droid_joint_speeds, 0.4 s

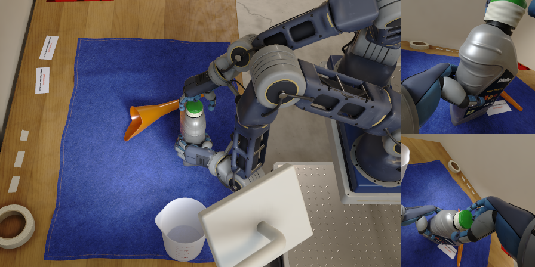R joints -66 32 -56 119 -110 -14 137, 677 28 245, 0 -1 -100, 100 2 0, 39, tips 12 4 104, 13 74 105, 5 37 62, -9 34 56. L joints -2 59 -12 123 -50 -79 81, 679 29 106, 10 -90 -43, -99 -11 0, 53, tips 13 -7 104, 18 -72 105, 4 -73 105, -10 -73 102. Torso joints 554. Camera 732 769 1250, -5 -55 -83, -100 2 5

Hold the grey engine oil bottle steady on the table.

[0.00, 0.00, 0.00, 0.00, 0.00, 0.00, 0.00, 0.64, 0.002, 0.018, 0.000, 0.001, -0.023, -0.001, 0.000, 0.000, 0.000, 0.000, 0.000, 0.000, 0.00, 0.00, 0.00, 0.00, 0.00, 0.00, 0.00, 0.52, 0.000, 0.000, 0.000, 0.000, 0.000, 0.000, 0.000, 0.000, 0.000, 0.000, 0.000, 0.000, 0.000]
